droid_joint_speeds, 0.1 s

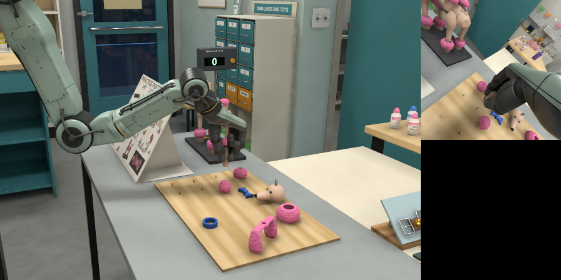R joints 19 13 107 21 -88 -32, 609 -87 883, 0 0 -100, 95 32 0, 4, tips 19 43 148, 30 68 150, 8 65 149, -13 48 73. Torso joints 653. Camera 206 -1209 1327, 29 90 -32, 95 -30 0

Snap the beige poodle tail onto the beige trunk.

[-0.41, 0.27, 0.41, -0.42, -0.50, 0.80, 1.00, 0.000, 0.000, 0.000, 0.000, 0.000, 0.000, 0.000, 0.000, 0.000, 0.000, 0.000, 0.000, 0.000]
